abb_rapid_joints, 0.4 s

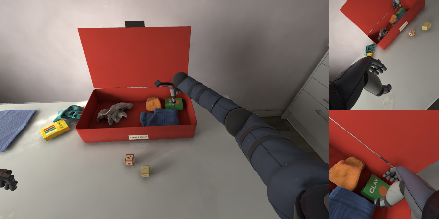R joints 62 28 -54 48 33 -55 40, 762 -342 68, 6 -2 -100, 94 -33 7, 71, tips 15 3 125, 21 90 125, 4 90 126, -13 90 122, -27 90 109. L joints 62 89 -69 127 81 -48 7, 430 313 168, 0 0 -100, -84 54 0, 44, tips 15 -17 124, 21 -77 125, 4 -76 125, -13 -77 121, -28 -79 109. Torso joints 639. Base. Head -22 42. Camera 128 -31 617, 69 -28 -67, -38 -93 0
T_ROB_R: MoveAbsJ [62.3,28.3,-53.7,48.3,32.9,-55.4,39.5], vmax, fine, tool0;
T_ROB_R: g_MoveTo 71.2;
T_ROB_R: Set_thumb [15.2,3.5,124.6];
T_ROB_R: Set_index [21.0,89.7,125.5];
T_ROB_R: Set_middle [3.7,89.6,125.5];
T_ROB_R: Set_ring [-12.7,89.6,121.7];
T_ROB_R: Set_little [-27.3,90.1,108.6];
T_ROB_L: MoveAbsJ [61.5,89.2,-68.7,126.8,81.2,-47.9,6.8], vmax, fine, tool0;
T_ROB_L: g_MoveTo 43.8;
T_ROB_L: Set_thumb [14.8,-17.4,124.5];
T_ROB_L: Set_index [20.8,-76.5,125.3];
T_ROB_L: Set_middle [4.1,-76.0,125.5];
T_ROB_L: Set_ring [-12.7,-77.0,121.5];
T_ROB_L: Set_little [-27.9,-78.9,108.8];
Set_torso [638.5];
Set_base [0.0,0.0,0.0];
Set_head [-22.1,42.1];

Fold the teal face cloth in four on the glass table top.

T_ROB_R: MoveAbsJ [61.1,36.9,-51.3,69.2,33.5,-66.2,42.8], vmax, fine, tool0;
T_ROB_R: g_MoveTo 49.1;
T_ROB_R: Set_thumb [15.2,16.6,124.6];
T_ROB_R: Set_index [20.9,76.5,125.5];
T_ROB_R: Set_middle [3.7,80.2,125.5];
T_ROB_R: Set_ring [-12.7,81.2,121.7];
T_ROB_R: Set_little [-27.4,82.5,109.7];
T_ROB_L: g_MoveTo 44.1;
T_ROB_L: Set_thumb [15.0,-17.2,124.5];
T_ROB_L: Set_index [20.8,-76.6,125.3];
T_ROB_L: Set_middle [4.1,-76.1,125.4];
T_ROB_L: Set_ring [-12.7,-77.1,121.5];
T_ROB_L: Set_little [-27.8,-79.1,108.8];
